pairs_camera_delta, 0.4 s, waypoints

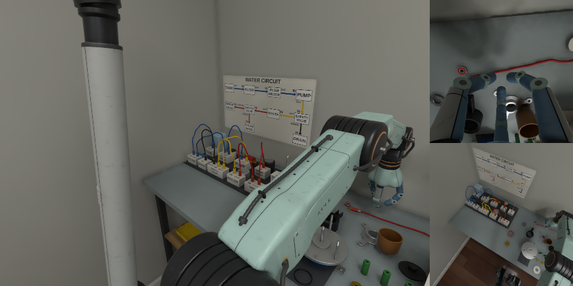R 583 205 791, 15 89 43, 15 41 -90, 21, tips 0 -19 147, 16 10 146, -16 9 146. Base. Camera 590, -5 -93 -38

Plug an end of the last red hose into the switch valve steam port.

position x=-11 y=+21 z=+14 rotation rx=+2.4 ry=+27.6 rz=+16.0 grip=-1 thumb thumb_x=+0 thumb_y=+0 thumb_z=+0 index index_x=+0 index_y=+0 index_z=+0 middle middle_x=+0 middle_y=+0 middle_z=+0 | base forward=+0 left=+0 turn_left=+0.0
